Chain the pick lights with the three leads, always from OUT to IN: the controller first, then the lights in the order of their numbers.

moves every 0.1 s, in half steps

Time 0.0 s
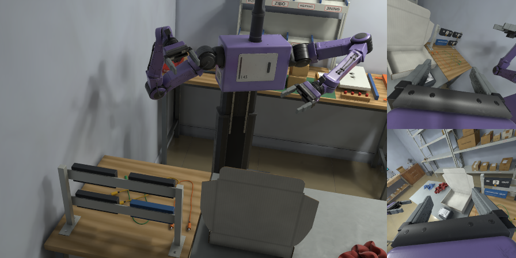C533 R500672638549530418413520456094e461734711 L610708640415525453447469579094e708670727

hold
B505500501
B517500502
B533500505
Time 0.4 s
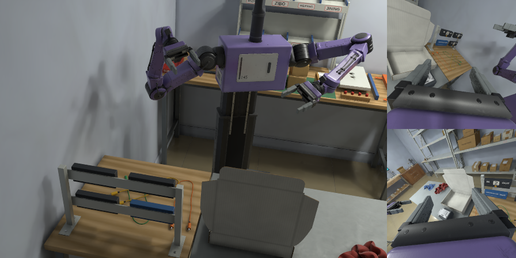C533 R500671636549529418413519455094e461734709 L610708638415525453447469579094e708670725

B548500507
B558501509
B561501509
B557500508
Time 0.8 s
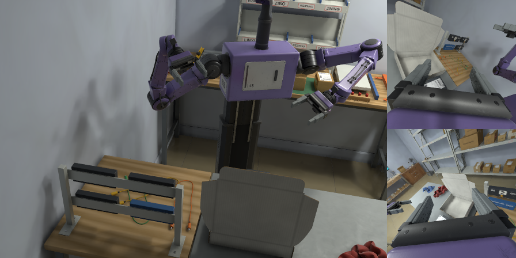C533 R508672609551530419414520453094e466734685 L618709614417525451445468577094e713670708

B547500504
B532500504
B515500504
hold
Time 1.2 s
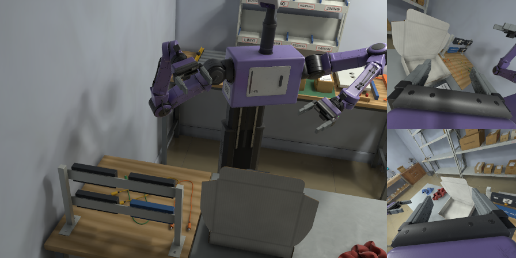C533 R511672597552530420414520452094e470734670 L621709603417525450444468577094e716670695

hold
hold
hold
hold
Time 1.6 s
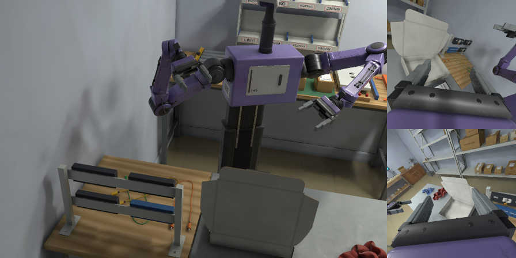C533 R511672599552530420414520452094e470734670 L621708605417525450444469577094e716670696

hold
hold
hold
hold
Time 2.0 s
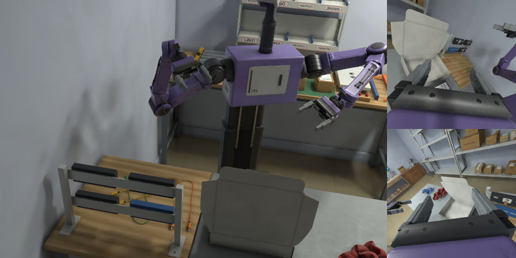C533 R511672599552530420414520452094e470734670 L621708605417525450444469577094e716670696

hold
hold
B500500504
B500500517
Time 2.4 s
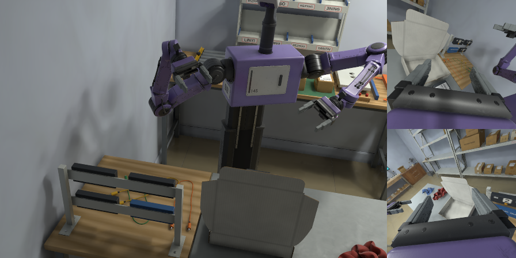C533 R511672598552530420414520452094e470734670 L621709605417525450444469577094e716670696

B500500535
R504500499 L504500501 B500500554
B500500565
B500500571
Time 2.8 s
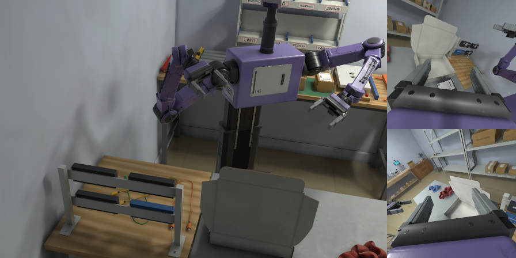C533 R530672588563530428423520440094e476734656 L638709611426525438433469568094e718670712

R504498501 B500500570
B500500563
B500500551
B500500533
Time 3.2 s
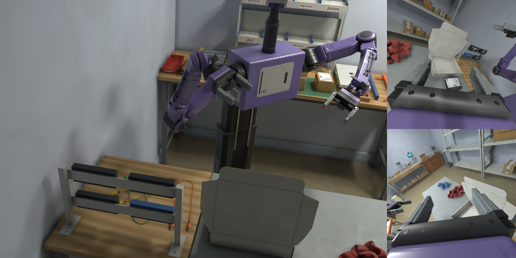C533 R550672581573530439432520429094e489733637 L653708621436525428424469557094e716670736

R496500499 B500500515
R494500498 L496500499
hold
hold
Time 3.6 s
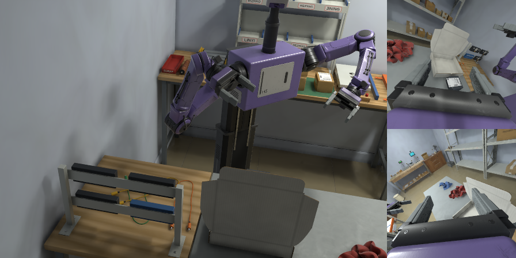C533 R553672580575530441434520427094e491733635 L655709622438525426422469555094e716670739

hold
hold
hold
R498498499498500499500
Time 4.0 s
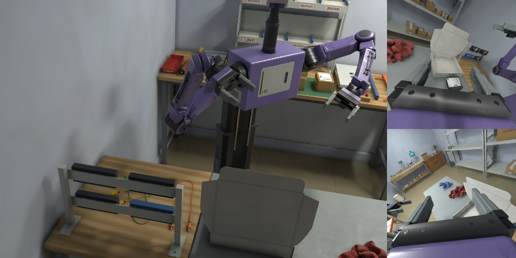C533 R553672580575530441434520427094e491733635 L655709622438525426422469555094e716670739

R488490497494504500500
R471476492483510502500e510506492
R447458490472518503500e519512484
R421442488460526504500e533518476
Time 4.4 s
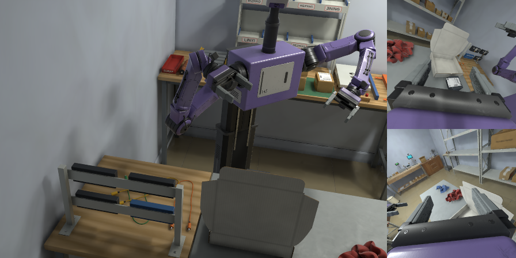C533 R550669580572526436431514429094e492734634 L655708622438525426422469555094e716670739

R391428488451534504500e542522467
R361420493443544504500e554522458
R332418502441554503500e563520448
R308426514444564500500e575514441
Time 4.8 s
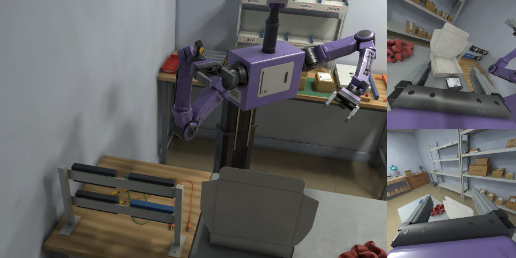C533 R527656578554503416416492446094e499737629 L655708622438525426422469555094e716670739

R288444527450570495500e586506433
R275470538456574486500e597498428
R266508549464576478500e609490423
R266554550475574469500e620478422
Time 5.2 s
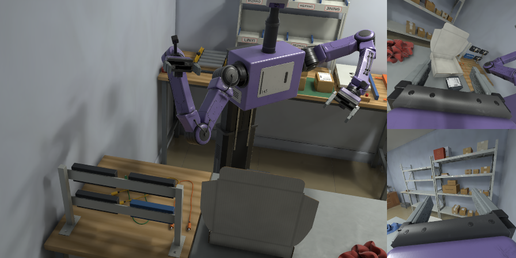C533 R493651584518479404402490484094e513738618 L655708622438525426422469555094e716670739

R279608546485568461500e631466425
R310658531498560454500e640454429
R355700510507550450500e646442439
R408726486517536451500e646432449
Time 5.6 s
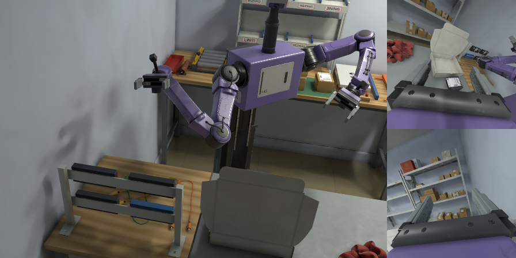C533 R466669589485474404401510513094e533732607 L655708622438525426422469555094e716670739

R461730467524522455500e636426461
R506716454529510460500e621424474
R538688448529500466500e603428484
R556652451525494474500e583436493
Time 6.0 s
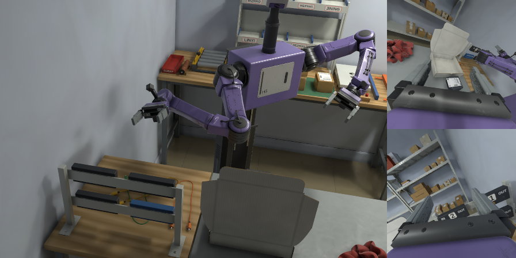C533 R463706582472493404408531524094e553721602 L655709622438525426422469555094e716670739

R557612457522490481500e561450497
R547574469516490488500e539464500
R529542483510494492500e525478500
hold
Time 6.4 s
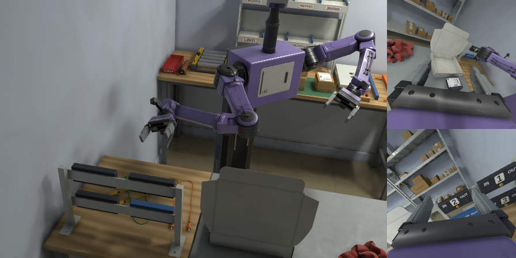C533 R470718577477503403409535523094e562713602 L655709622438525426422469555094e716670739

hold
hold
hold
R497524497500500500466
R493550494
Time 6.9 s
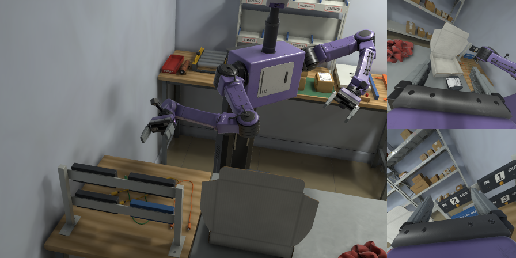C533 R471719577477503403409535523076e562713602 L655709622438525426422469555094e716670739

R487590493
R484616490
R478636490505504497500e471522499
R471644492513510497500e468510496
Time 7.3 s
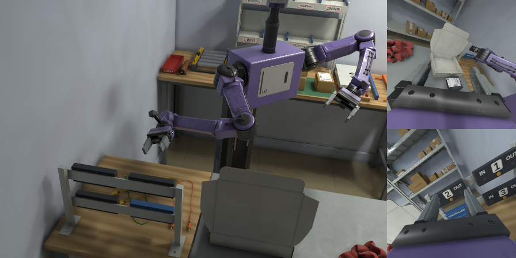C533 R468735576477503403409535523060e559717602 L655709622438525426422469555094e716670739

R466640495522520495500
R463634499531526494500
R461618500535532493500
R460606502539534494500
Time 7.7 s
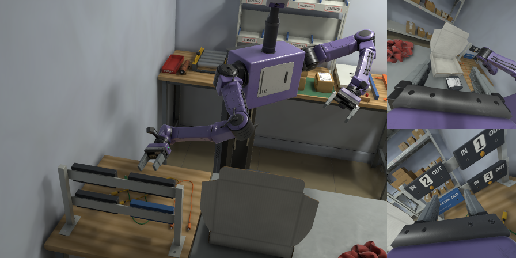C533 R463756575466516407414534538060e555715601 L655709622438525426422469555094e716670739

R460590504539534494500e480436482
R459580506539534492500
R458570510539534492500
R458564512539534492500
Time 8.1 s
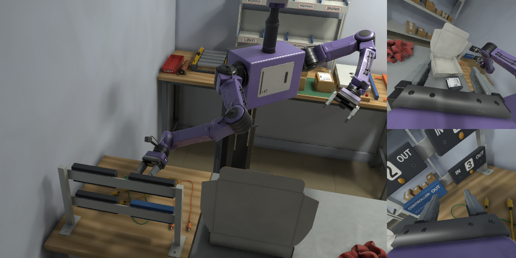C533 R457768575453533418422528556060e551706598 L655709622438525426422469555094e716670739

R455556513539534492500
R453550515539534492500
R448544517539534492500
R445540519539534494500
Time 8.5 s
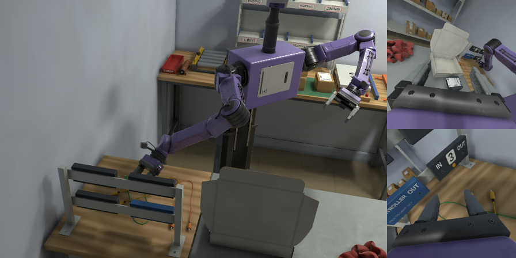C533 R450777577441550436435517574060e547698597 L655709622438525426422469555094e716670739

R443530520534532495500
R445522519530528495500
R452512518524522496500
R463506513518514496500
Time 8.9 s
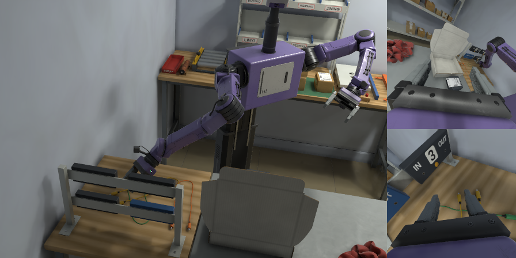C533 R441782580434562457448505585060e541694597 L655709622438525426422469555094e716670739

R477502508
R488502505504504499500
hold
hold
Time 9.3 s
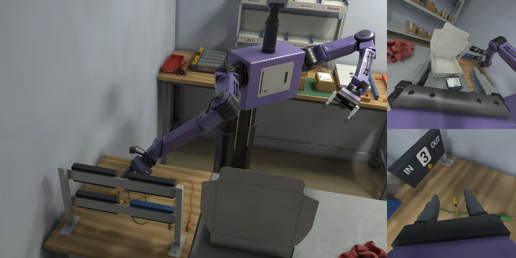C533 R438783581433565464453500588060e538692597 L655708622438525426422469555094e716670739

R500500500
hold
R496508499500498500467e494502500
R491524496e485518500
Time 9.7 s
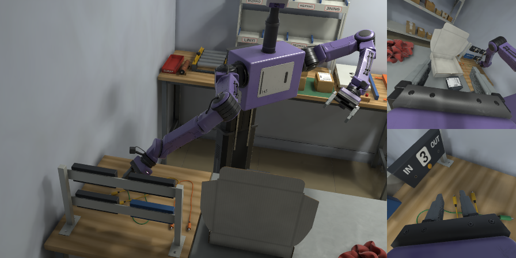C533 R437783581433565464452500588027e538692597 L655708622438525426422469555094e716670739

R485544494e479540503
R483562494499498502500e481560503
R485574494499498502500
R486580496
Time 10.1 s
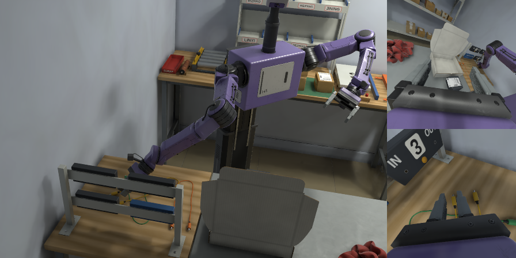C533 R435791580433565463452500588027e535700597 L655708622438525426422469555094e716670739

R491576496500498500500
R494566498
R498550499
R500534500
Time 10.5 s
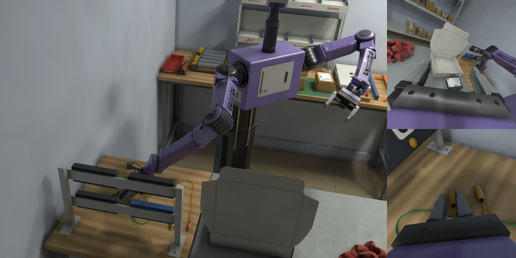C533 R434802580433564463451500587027e533710599 L655709622438525426422469555094e716670739

R500518500
hold
hold
hold
R500500500500500500473
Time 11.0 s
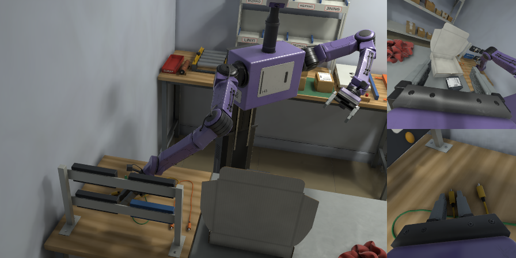C533 R434804580433564463451500587027e533712600 L655709622438525426422469555094e716670739

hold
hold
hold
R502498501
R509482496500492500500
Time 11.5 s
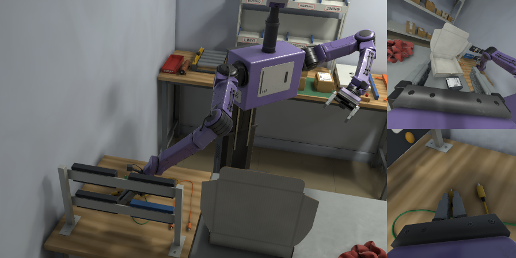C533 R434804580433564463451500587012e533712600 L655709622438525426422469555094e716670739

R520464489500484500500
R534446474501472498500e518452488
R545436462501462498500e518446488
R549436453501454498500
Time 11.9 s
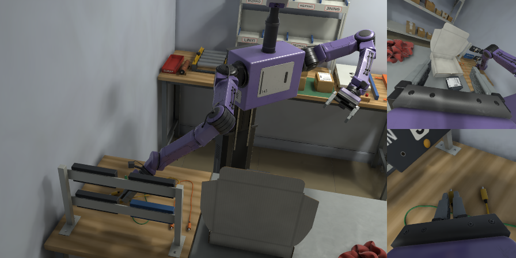C533 R438798577438565455441500581013e535707598 L655709622438525426422469555094e716670739

R550440451501450498500
R548450452501450498500
R547456456500450500500
R546462458500450500500
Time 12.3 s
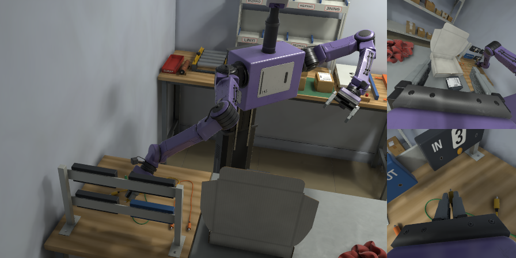C533 R446789569453566441422500563012e538702597 L655708622438525426422469555094e716670739

R547464461498448499500
R549466461498448499500e506498500
R551468462498450499500
R551470462498454501500
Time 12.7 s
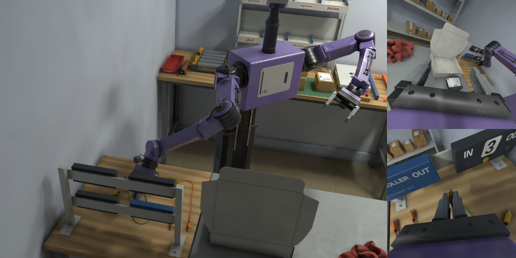C533 R453784563470565430408500539012e540702597 L655708622438525426422469555094e716670739

R548474465498460501500
R541480471498470501500
R530486479498480499500
R518492486
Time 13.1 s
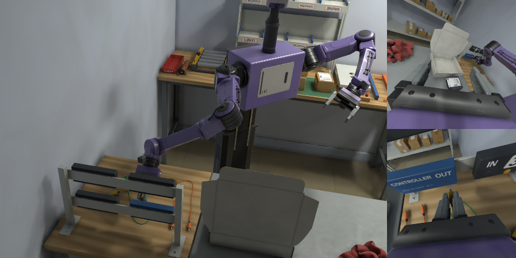C533 R460780558483564425402500522012e542702597 L655709622438525426422469555094e716670739

hold
R503498497500498500500
hold
hold
hold
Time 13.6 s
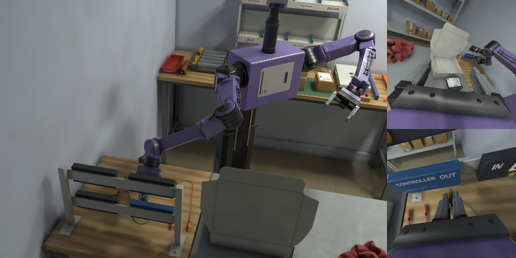C533 R461780557485564425402500520012e542702597 L655709622438525426422469555094e716670739

R498500491
R496502484500502500500
R493502478
R494502476
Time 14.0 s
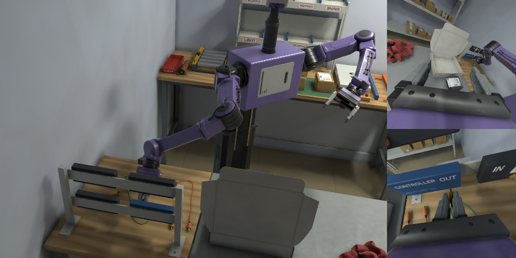C533 R461780556485564425402500520012e542702597 L655708622438525426422469555094e716670739

R495500478500502500500
R496500482
R498500485
R498500485
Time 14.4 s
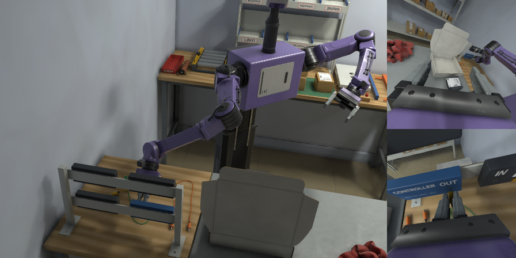C533 R460780552484564425402500521012e541702597 L655708622438525426422469555094e716670739

R496500484
R496500482
R496500484
hold
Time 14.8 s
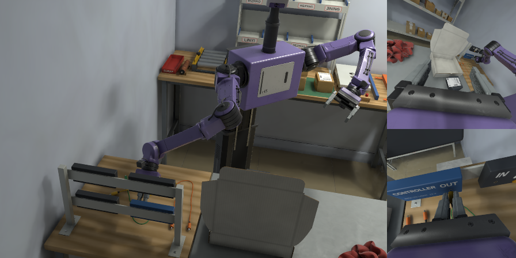C533 R460780552484565426402500521012e541702597 L655708623438525426422469555094e716670739

hold
hold
R494500482
R493502478
R493502473
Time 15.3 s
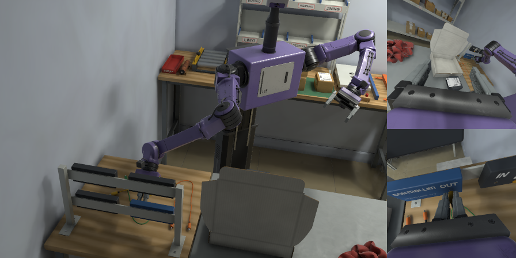C533 R460780551485566426402500520012e541702597 L655708623438525426423469555094e716670739

R493504471
R493504471
R493504471
hold
